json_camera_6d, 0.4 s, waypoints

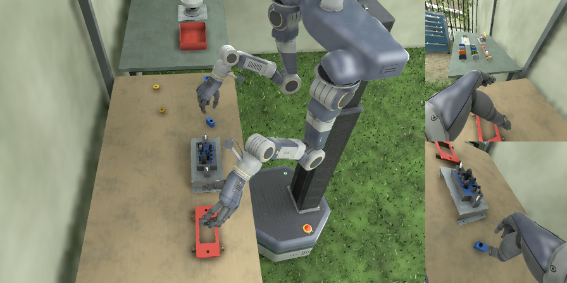R -13 -138 1466, 2 64 77, -79 48 -39, 20, tips 15 22 124, 15 71 125, 6 44 74, -10 40 66, -21 39 60. L -23 188 1051, -74 44 50, -1 -75 66, 96, tips 15 12 123, 21 -106 124, 4 -106 125, -13 -107 122, -28 -104 102. Base. Camera 1154, -1 -63 -77
{"right": {"position": [-0.013, -0.138, 1.466], "rotation": [0.619, 0.596, -0.512, -0.786, 0.482, -0.387], "gripper": 0.020, "thumb": [0.015, 0.022, 0.124], "index": [0.015, 0.071, 0.125], "middle": [0.006, 0.044, 0.074], "ring": [-0.010, 0.040, 0.066], "little": [-0.021, 0.039, 0.060]}, "left": {"position": [-0.023, 0.188, 1.051], "rotation": [-0.669, -0.486, -0.563, -0.005, -0.754, 0.657], "gripper": 0.096, "thumb": [0.015, 0.012, 0.123], "index": [0.021, -0.106, 0.124], "middle": [0.004, -0.106, 0.125], "ring": [-0.013, -0.107, 0.122], "little": [-0.028, -0.104, 0.102]}, "base": [0.000, 0.000, 0.000]}

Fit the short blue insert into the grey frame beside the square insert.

{"right": {"position": [-0.012, -0.124, 1.496], "rotation": [0.639, 0.589, -0.495, -0.769, 0.500, -0.398], "gripper": 0.020, "thumb": [0.015, 0.022, 0.124], "index": [0.015, 0.072, 0.125], "middle": [0.006, 0.044, 0.074], "ring": [-0.010, 0.041, 0.066], "little": [-0.021, 0.039, 0.060]}, "left": {"position": [-0.023, 0.188, 1.052], "rotation": [-0.669, -0.486, -0.562, -0.005, -0.753, 0.658], "gripper": 0.096, "thumb": [0.015, 0.012, 0.123], "index": [0.021, -0.106, 0.124], "middle": [0.004, -0.106, 0.125], "ring": [-0.013, -0.107, 0.122], "little": [-0.028, -0.104, 0.102]}, "base": [0.000, 0.000, 0.000]}
